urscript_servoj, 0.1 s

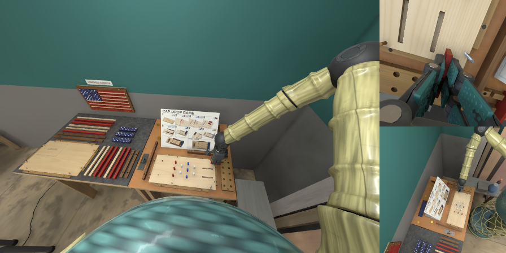R joints 114 19 31 121 -95 -36 0, 562 -91 930, 0 0 -100, 100 5 0, 7. Torso joints 834. Base. Camera 130 12 1684, 69 11 -72, 16 -99 0
servoj([1.9832, 0.3265, 0.5404, 2.1193, -1.6613, -0.6224, 0.0034])
rq_move(239)
set_torso([0.834])
set_base([0.000, 0.000, 0.0000])

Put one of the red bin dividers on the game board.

servoj([1.9506, 0.2655, 0.5769, 2.1274, -1.7021, -0.6298, 0.1109])
rq_move(255)
set_torso([0.835])
set_base([0.000, 0.000, -0.0003])
